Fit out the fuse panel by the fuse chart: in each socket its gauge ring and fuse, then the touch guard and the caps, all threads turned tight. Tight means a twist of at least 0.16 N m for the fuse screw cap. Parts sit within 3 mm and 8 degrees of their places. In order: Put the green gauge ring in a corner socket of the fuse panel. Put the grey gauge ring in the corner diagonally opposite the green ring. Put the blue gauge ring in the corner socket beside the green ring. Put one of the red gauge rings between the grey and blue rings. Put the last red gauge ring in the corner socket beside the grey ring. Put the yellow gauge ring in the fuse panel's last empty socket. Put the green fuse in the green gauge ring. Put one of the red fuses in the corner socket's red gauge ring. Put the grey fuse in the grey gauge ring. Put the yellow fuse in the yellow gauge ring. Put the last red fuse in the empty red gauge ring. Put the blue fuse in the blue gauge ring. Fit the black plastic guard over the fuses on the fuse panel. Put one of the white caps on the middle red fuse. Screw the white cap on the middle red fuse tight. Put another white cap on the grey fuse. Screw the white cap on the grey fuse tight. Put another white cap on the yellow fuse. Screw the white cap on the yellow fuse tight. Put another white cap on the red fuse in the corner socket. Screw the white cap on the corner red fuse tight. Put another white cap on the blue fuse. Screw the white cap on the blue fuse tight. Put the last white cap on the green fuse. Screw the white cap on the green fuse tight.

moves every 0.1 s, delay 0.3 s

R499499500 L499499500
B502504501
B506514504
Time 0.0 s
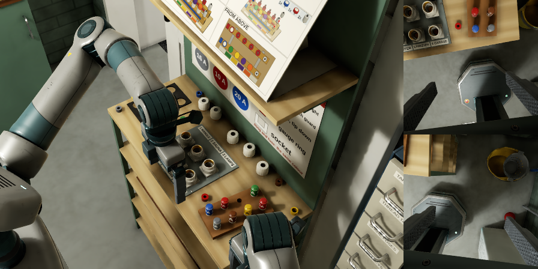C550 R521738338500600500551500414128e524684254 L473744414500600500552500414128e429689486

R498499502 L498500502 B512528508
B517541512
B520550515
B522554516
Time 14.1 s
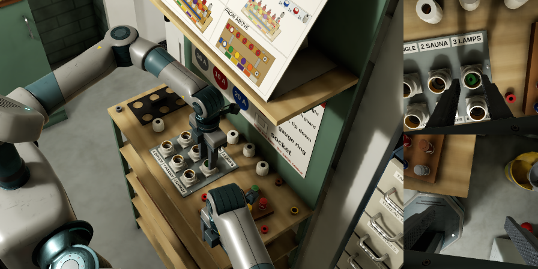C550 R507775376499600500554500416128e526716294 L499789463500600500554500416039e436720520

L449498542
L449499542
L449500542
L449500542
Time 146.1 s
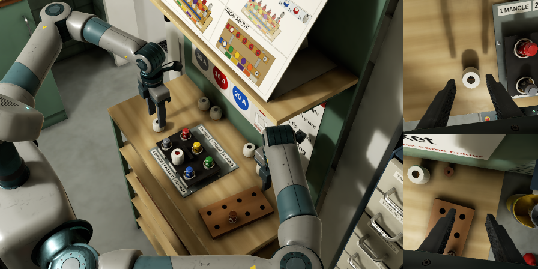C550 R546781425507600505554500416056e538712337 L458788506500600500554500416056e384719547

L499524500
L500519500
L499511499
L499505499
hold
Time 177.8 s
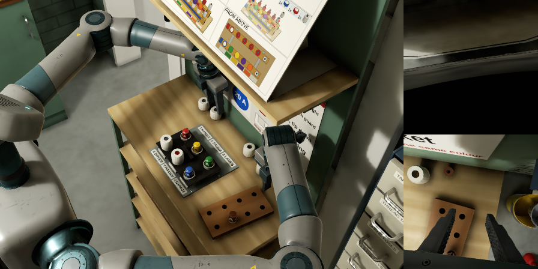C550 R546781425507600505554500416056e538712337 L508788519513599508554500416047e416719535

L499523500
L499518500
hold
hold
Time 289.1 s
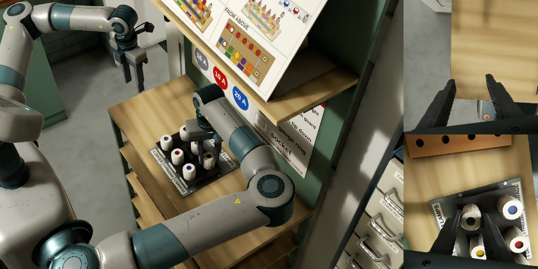C550 R501786462500600500400500504037e532715383 L439775533500600500570500429056e356720549

R499500497500569500500e499493500
R499500498500569500500
R499500498500569500500
R499500498500566500500
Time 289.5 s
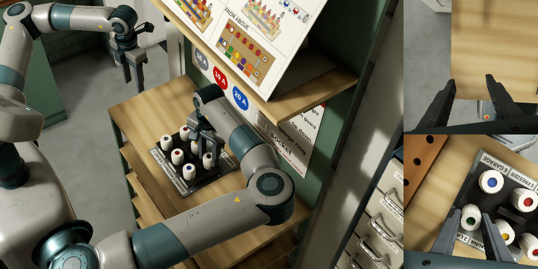C550 R501787462500600500435500576037e532714383 L439775533500600500570500429056e356720549

R499500498500546500500
R499500498500524500500
hold
R499500498500502500500
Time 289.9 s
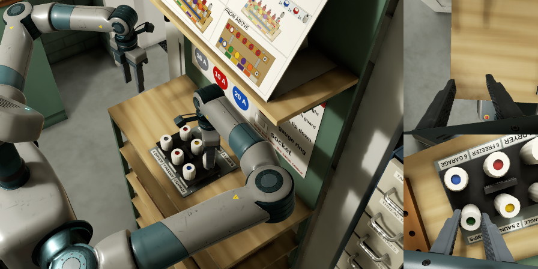C550 R501787462500600500505500600037e531711383 L439775533500600500570500429056e356720549

hold
hold
R499500498500500500510
hold
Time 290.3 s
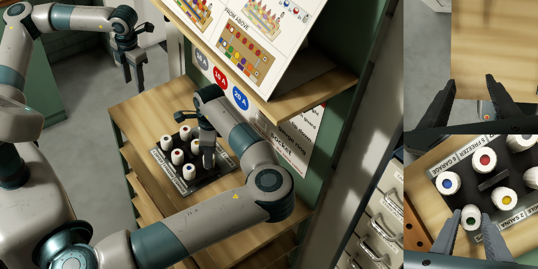C550 R501787462500600500512500599037e531711383 L439775533500600500570500429056e356720549

hold
hold
R500498499501487500500
R500498499501465500500
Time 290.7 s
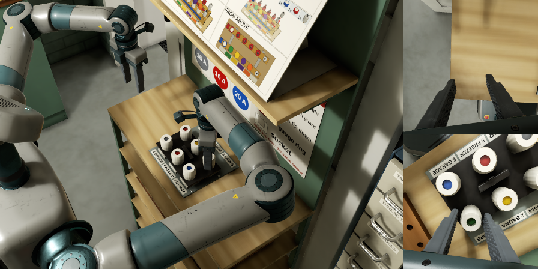C550 R500787462500600500512500599047e531711383 L439775533500600500570500429056e356720549

R500498498500445500500
R500498498500434500500e501506500
R500498499500431500500
R500498499500430500500
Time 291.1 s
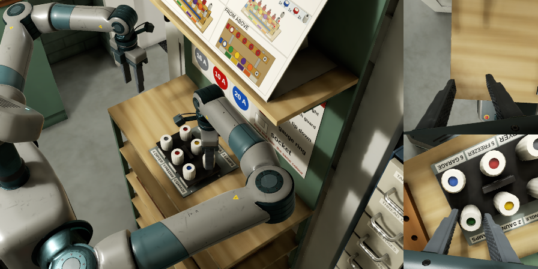C550 R501787462500600500480500598047e531712382 L439775533500600500570500429056e356720549

R499499499500430500500
R499498499500430500500
R499498499500430500500
R500499499500430500500e500506502
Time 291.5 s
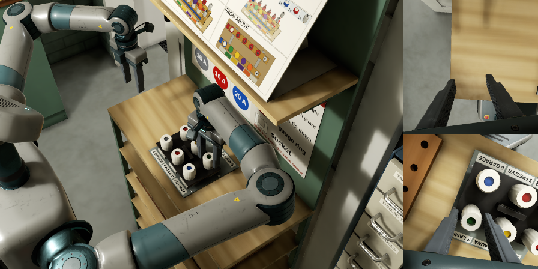C550 R501786462500600500414500552047e532714383 L439775533500600500570500429056e356720549

R500499498500430500500
R500499498500430500500
R500499498500430500500
R500499499500430500500
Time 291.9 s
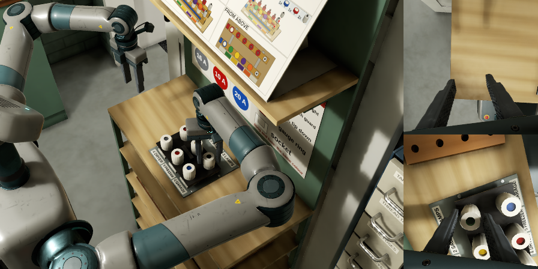C550 R501786462500600500404500471047e532716383 L439775533500600500570500429056e356720549

R500499499500430500500e500504501
R499499499500430500500
R499499499500430500500
R499499498500430500500
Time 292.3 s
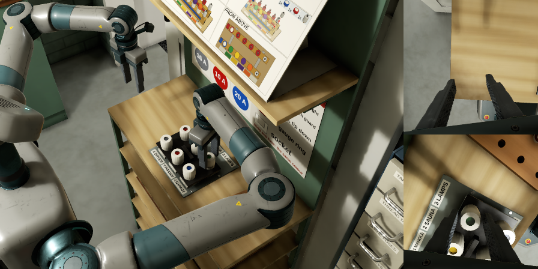C550 R501786462500600500448500415047e532718383 L439775533500600500570500429056e356720549

R500500498500430500500
R500500499500430500500
R500499499500430500500
R500499499500430500500e499502503
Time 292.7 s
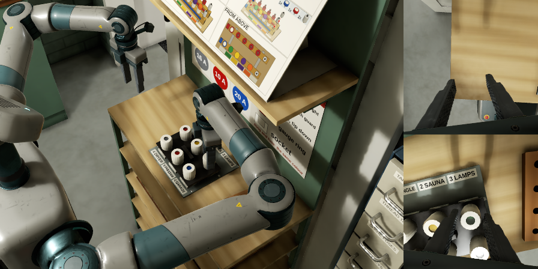C550 R500786462500600500538500407047e532720383 L439775533500600500570500429056e356720549

R500499498500430500500
R500499498500430500500
R500499498500442499500
R500500499500464499500
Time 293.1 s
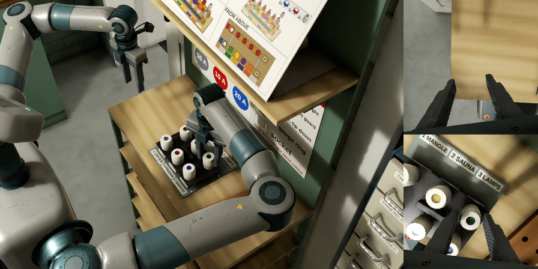C550 R501786462500600500590500456047e532721383 L439775533500600500570500429056e356720549

R499499499
R499499499
hold
hold
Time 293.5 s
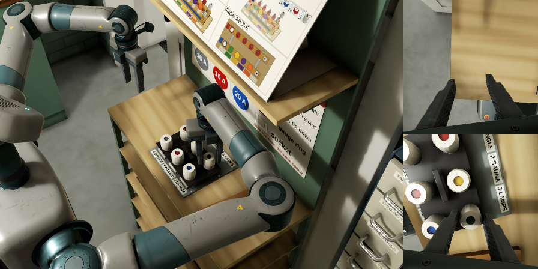C550 R501786462500600500599500517047e532722383 L439775533500600500570500429056e356720549

R500499499500500500460
R500499499500500500460
R500499499500500500464
hold
R500499499501513500500
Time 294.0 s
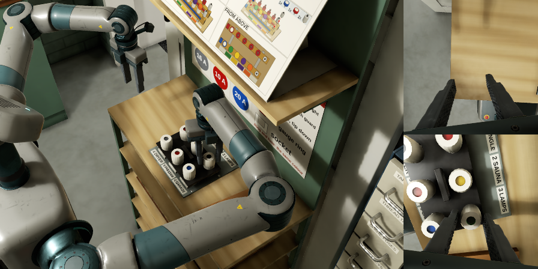C550 R501786462501600500598500517036e532722383 L439775533500600500570500429056e356720549

R500499499501535500500
R500499499501555500500
R500499499500565500500e500495499
R500499499501569500500 Le501497500
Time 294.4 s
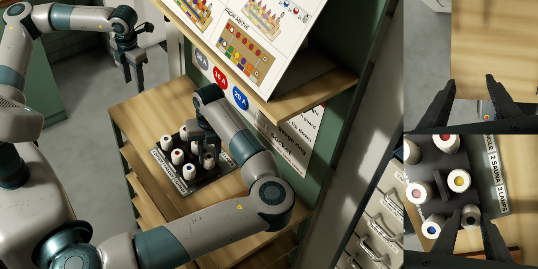C550 R501786462500600500600500510036e532722383 L439775533500600500570500429056e356720549

R500499499501570500500
R500499499501570500500
R500500499501570500500
R500500499501570500500
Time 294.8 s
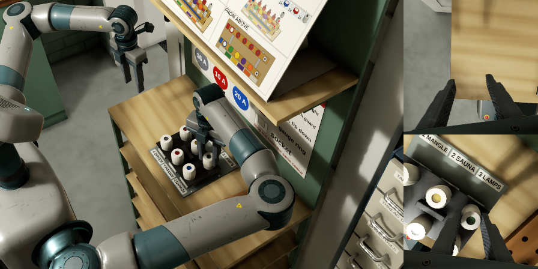C550 R500786462500600500579500439036e532720383 L439775533500600500570500429056e356720549

R500500498501570500500
R500500498501570500500
R500500498500570500500e500496499
R500500498500571500500
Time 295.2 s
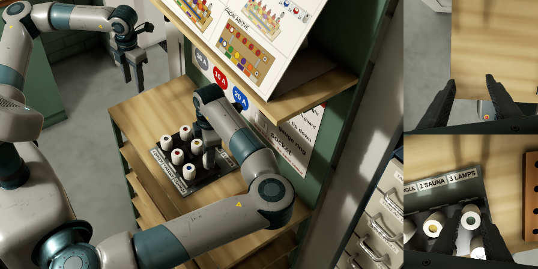C550 R500786462500600500508500400036e532719383 L439775533500600500570500429056e356719549

R500500498500571500500
R500500498500570500500
R500500498500570500500
R500500497500570500500e499492500
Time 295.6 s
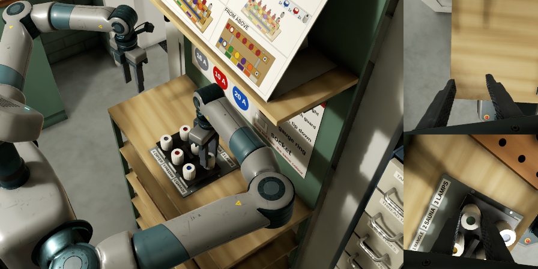C550 R500786462500600500431500427036e532718383 L439775533500600500570500429056e356719549

R500500497500570500500
R500500497500570500500
R500500497500570500500
R499500497500570500500
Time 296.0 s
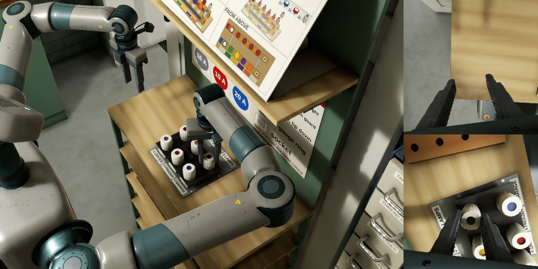C550 R501786462500600500400500502036e532716383 L439775533500600500570500429056e356719549

R499500497500570500500
R499500498500570500500
R499500498500570500500
R499500498500558500500
